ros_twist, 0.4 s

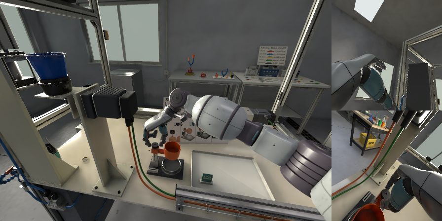R 734 158 156, -1 2 -100, -21 98 2, 20, tips 21 29 154, 23 85 154, 9 55 87. L 294 619 769, 93 27 -25, 0 -68 -73, 119, tips 21 14 152, 30 -130 154, 6 -130 154. Base. Head 10 27. Camera 230 16 600, 88 15 -45, 17 -98 0

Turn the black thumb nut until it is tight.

right_twist: {linear: {x: 0.000, y: 0.000, z: 0.000}, angular: {x: 0.00, y: 0.00, z: 0.00}}
right_gripper: {position: 0.007}
right_thumb: {thumb_x: -0.057, thumb_y: 0.026, thumb_z: 0.001}
right_index: {index_x: 0.054, index_y: -0.027, index_z: 0.001}
right_middle: {middle_x: 0.000, middle_y: 0.000, middle_z: 0.000}
left_twist: {linear: {x: 0.000, y: 0.000, z: 0.000}, angular: {x: 0.00, y: 0.00, z: 0.00}}
left_gripper: {position: 0.119}
left_thumb: {thumb_x: 0.000, thumb_y: 0.000, thumb_z: 0.000}
left_index: {index_x: 0.000, index_y: 0.000, index_z: 0.000}
left_middle: {middle_x: 0.000, middle_y: 0.000, middle_z: 0.000}
cmd_vel: {linear: {x: 0.000, y: 0.000}, angular: {z: 0.000}}
head: {pan: 0.00, tilt: 0.00}
